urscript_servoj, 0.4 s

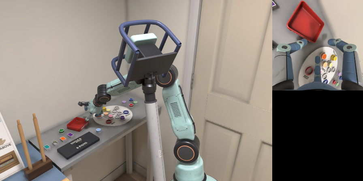R joints -42 5 104 -48 32 117, 506 314 75, 60 17 -78, 61 -73 31, 65, tips 0 -41 147, 35 21 146, -35 21 147. Torso joints 16. Base. Camera -656 670 787, 78 -46 -42, -51 -86 0
servoj([-0.7272, 0.0830, 1.8132, -0.8314, 0.5562, 2.0447])
rq_move(138)
set_thumb([0.000, -0.041, 0.147])
set_index([0.035, 0.021, 0.146])
set_middle([-0.035, 0.021, 0.147])
set_torso([0.016])
set_base([0.000, 0.000, 0.0000])

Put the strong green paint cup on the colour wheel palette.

servoj([-0.8770, 0.2719, 1.5728, -0.8682, 0.6695, 2.1246])
rq_move(137)
set_thumb([0.000, -0.042, 0.147])
